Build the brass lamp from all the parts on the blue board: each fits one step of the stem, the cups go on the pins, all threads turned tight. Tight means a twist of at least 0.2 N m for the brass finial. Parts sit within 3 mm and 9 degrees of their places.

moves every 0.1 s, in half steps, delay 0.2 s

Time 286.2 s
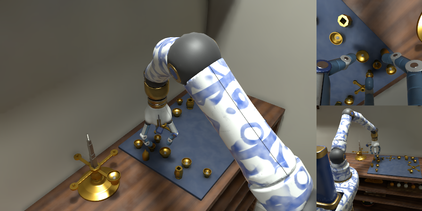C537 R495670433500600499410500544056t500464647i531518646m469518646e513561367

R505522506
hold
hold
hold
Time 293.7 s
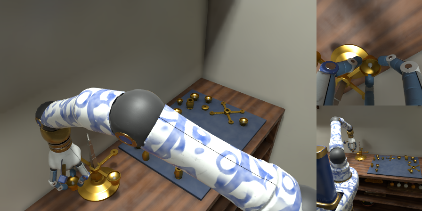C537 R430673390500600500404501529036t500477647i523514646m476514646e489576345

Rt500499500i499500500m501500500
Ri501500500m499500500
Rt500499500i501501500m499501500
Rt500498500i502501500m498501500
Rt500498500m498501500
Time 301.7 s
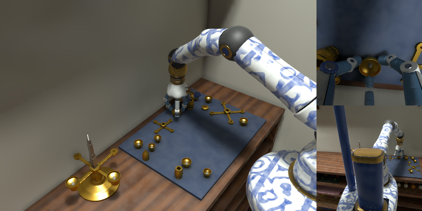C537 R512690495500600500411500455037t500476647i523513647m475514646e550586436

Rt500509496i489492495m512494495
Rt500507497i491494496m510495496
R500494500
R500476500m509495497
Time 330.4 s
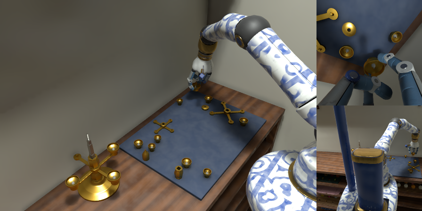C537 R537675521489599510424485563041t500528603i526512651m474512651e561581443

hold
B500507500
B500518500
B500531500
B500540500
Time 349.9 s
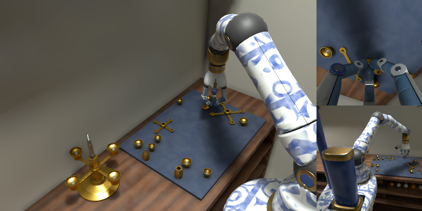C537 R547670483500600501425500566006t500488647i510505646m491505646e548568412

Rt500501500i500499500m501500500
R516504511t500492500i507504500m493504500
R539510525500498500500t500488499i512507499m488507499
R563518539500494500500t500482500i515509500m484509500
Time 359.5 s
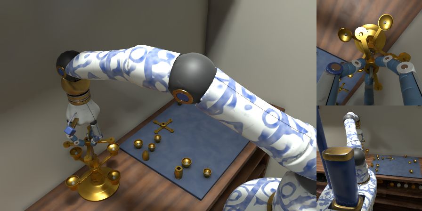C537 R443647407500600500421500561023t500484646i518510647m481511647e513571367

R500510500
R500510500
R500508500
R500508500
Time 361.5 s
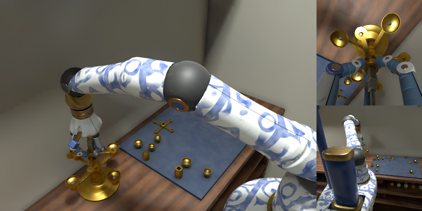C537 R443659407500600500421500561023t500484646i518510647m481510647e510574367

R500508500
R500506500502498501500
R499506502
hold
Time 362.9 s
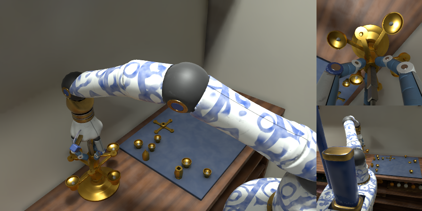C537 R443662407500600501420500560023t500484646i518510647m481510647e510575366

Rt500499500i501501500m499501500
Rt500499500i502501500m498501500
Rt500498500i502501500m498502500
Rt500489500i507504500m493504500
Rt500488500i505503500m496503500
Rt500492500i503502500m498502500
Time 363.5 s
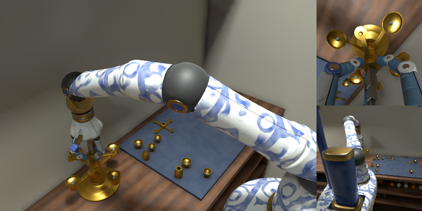C537 R443662407500600501420500560029t500481647i521511647m478512647e510575367

hold
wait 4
R501500498
hold
hold
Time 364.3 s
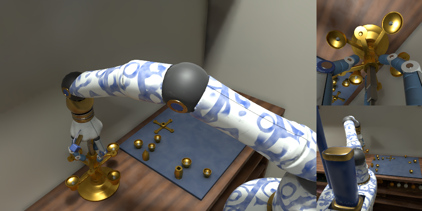C537 R443662407500600501420500560043t500470647i526514647m474515647e510575366

hold
R500476500t500497500i503502500m498502500
R507454497
R532442486
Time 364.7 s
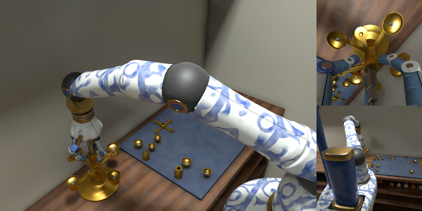C537 R443662407500600501420500560043t500470647i526514647m474515647e510575366

R561448472498500499500
R592462459
R611482456
R621496467498498499500
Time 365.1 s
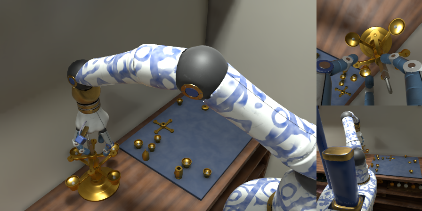C537 R449652404500600500420499560049t500468647i528516647m472516647e516565363

R624504487
R617510514
R608514537500498497500
R601516558
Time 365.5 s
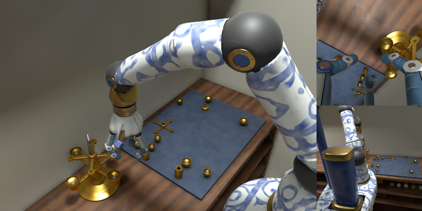C537 R477650398499600500419499559049t500468647i529516647m472517647e533548357

R599516572e524490524
R599518579500498497500
R598518580
R598518583501498498500
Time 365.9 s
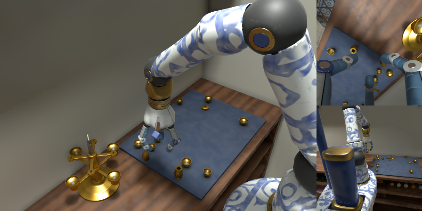C537 R498654410499600500419500558049t500468647i529516647m472517647e543543362

R598518583
R599520582501498498500
R599520582
R598518583501498498500
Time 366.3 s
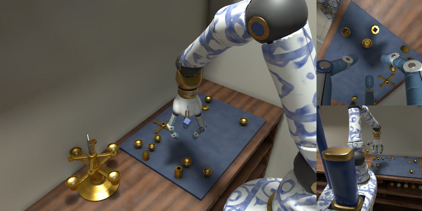C537 R519658428499600499418500557049t500468647i529516647m472517647e547543370

R598516583
R598518580501498498500e506522561
R598518580
R596518582
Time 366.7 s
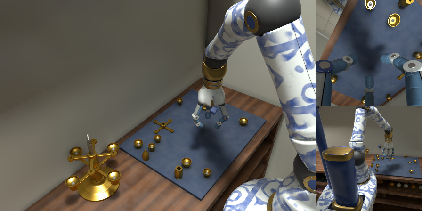C537 R540662445499600499417500556049t500468647i529516647m472517647e549546383

R599518582501498498500
R599520582
R596522579
R586530572
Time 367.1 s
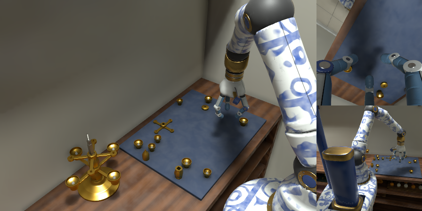C537 R560666462500600499416501555049t500468647i529516647m472517647e553552397

R574538562
R546542539e515542545
R522538518
R507522505
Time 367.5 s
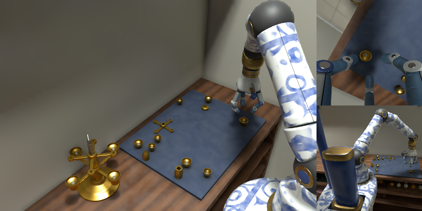C537 R578673477500600499416501555049t500468647i529516647m472517647e561561412

R500508500
R498500499500498500500
hold
hold
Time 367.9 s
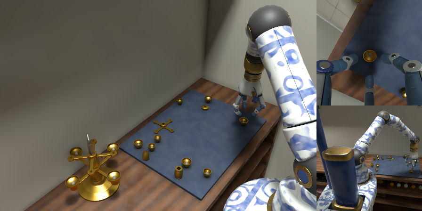C537 R579677478500600499416500555049t500468647i529516647m472517647e561566416

R500514503500488500500
R500530503503476500500
R500544503503480500500
R500548500
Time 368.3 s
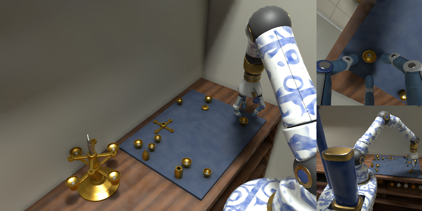C537 R579679478500600499413500549049t500468647i529516647m472517647e562566416

R497544500500498500500
R500532500
R500516500
R500506500
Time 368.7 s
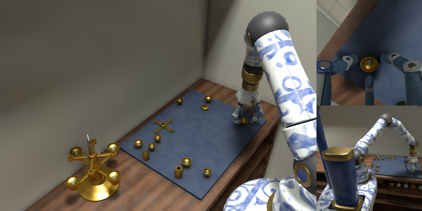C537 R579688479500600500410500543049t500468647i529516647m472517647e563571420

hold
hold
Rt500504500i496498500m503498500
Rt500506500i494497500m505496500
Rt500506500
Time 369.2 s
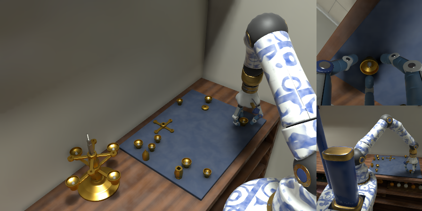C537 R579690479500600500410500543049t500468647i529516647m472517647e563572421

Rt500506500i494497500m505497500
Rt500506500i495497500m506497500
Rt500506500i495497500m506497500
Rt500501499i499499499m506497499
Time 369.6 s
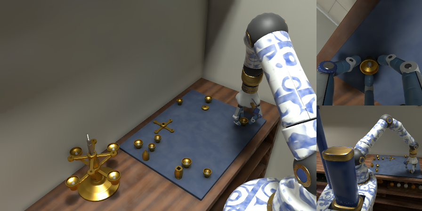C537 R579690479500600500410500543036t500474647i523513647m477513647e563572421

Rt500505498i494496497m506496497
Rt500509496i488493494m511494494
Rt500513495i483491492m514492492
Ri484492493
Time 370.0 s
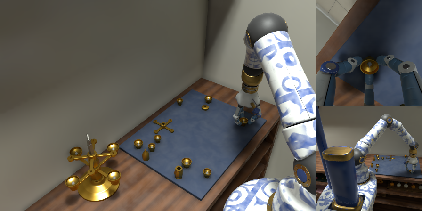C537 R579690479500600500410500543031t500476647i521512647m480511648e563572421

hold
Rt500511495i486491493
hold
hold
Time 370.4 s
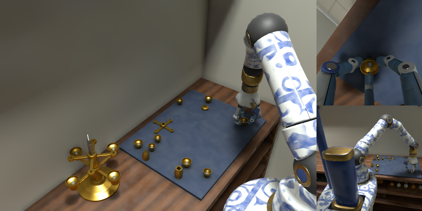C537 R579690479500600500410500543029t500478647i520512647m481511646e563572421

R500476500
R495452497
R474436484500498500500
R450434470
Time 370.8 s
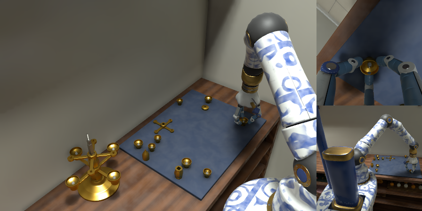C537 R579688479500600500410500543029t500478646i520512647m481511646e563571420

R424442459500494500500
R406456449500492500500e454460441
R396466442498490499500
R391470439498488499500
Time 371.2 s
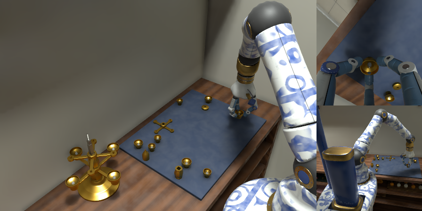C537 R569675473500600501409500541029t500478646i520512647m481511646e558561411

R391470439497488500500
R391470439497488500500
R391470439500486500500
R390470438500486500500
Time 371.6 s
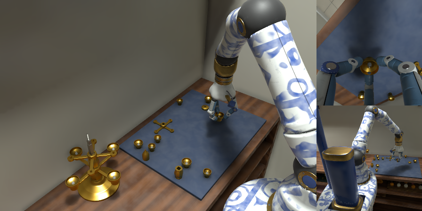C537 R547668460500600501406500534029t500478646i520512647m481511646e549554397

R390470438498486499500
R391470439497484500500
R390470440499484502500e472496456
R391470439500486500500
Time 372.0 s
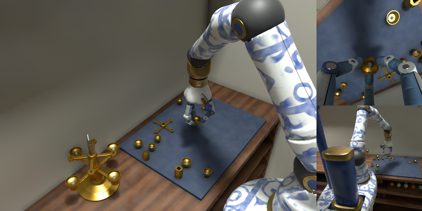C537 R524662447501600501403501524029t500478646i520512647m481511646e544550386

R390472438500486500500
R391472439499486502500i486490493m514494494
R393470440499486502500
R391470439498488499500
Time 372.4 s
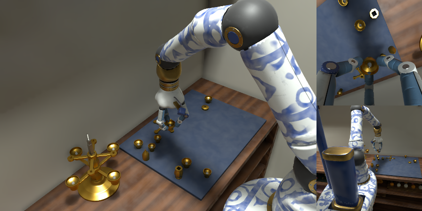C537 R501656434502600501401501513029t500478646i520512647m481511646e538549377

R391472439498488499500
R391474439499490502500
R401484443499492502500
R413500449500492500500e457534482
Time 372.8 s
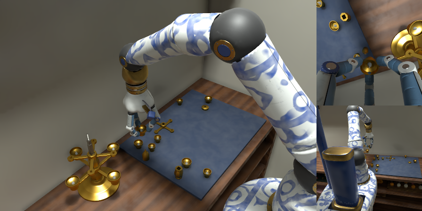C537 R478649421502600500400502504029t500478646i520511647m481511646e531553371

R442518467e463530486
R471528485500498503500
R491520496
hold
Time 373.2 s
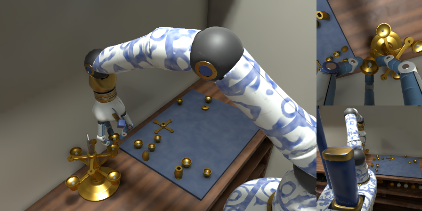C537 R460649411503600501400503499029t500478646i520511647m481511646e522559368

hold
hold
R502500501
R500504500
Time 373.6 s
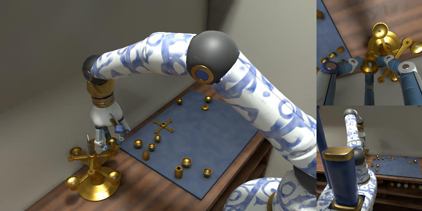C537 R459652410502600501400502498029t500478646i520511647m481511646e521560368

R500508500m513492494
R500510500
R500510500
R500510500
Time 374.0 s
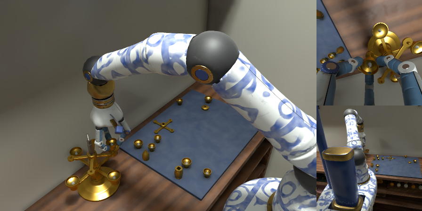C537 R459653410501600501400501498029t500478646i520511647m481511646e521561368

R500510500
R501510498
R501510498
R500510500
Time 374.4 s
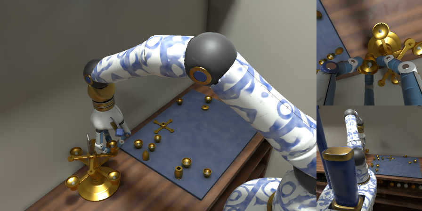C537 R459655410502600501400502498029t500478646i520511647m481511646e520561368

R502510501
R500510500
R500508500
R500504500
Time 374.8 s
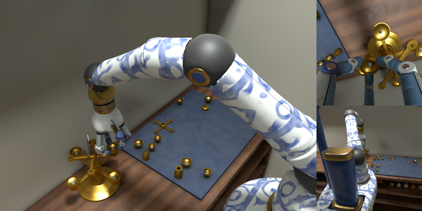C537 R459657410502600501400502498029t500478646i520511647m481511646e520562368

hold
hold
R500500500t500506498i493495497m507496497
Rt500501500i499500500m501500500
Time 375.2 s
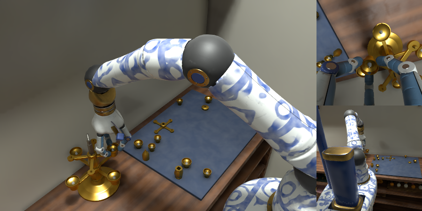C537 R459659410501600501400501498029t500478646i520511647m481511646e519562368

Rt500499500i501500500m499501500
Rt500498500i501501500m499501500
Ri502501500m498501500
Rt500498500
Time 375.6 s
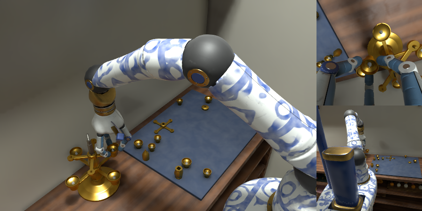C537 R459659410501600501400501498032t500476647i521512647m479512647e519562368

Ri502501500
Rm499501500
Rm499501500
hold
hold
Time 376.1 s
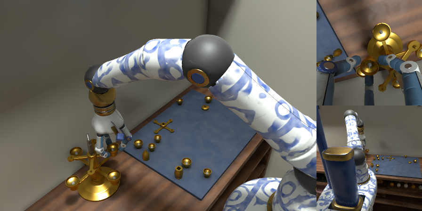C537 R459659410501600501400501498037t500474647i524513647m477513647e519562368

Rt500499500
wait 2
R502476501t500496500i503502500m496502500
R507452507t500495500i504503500m495503500
R524448529500504500500
R544464553500510500500
R564488576498516499500
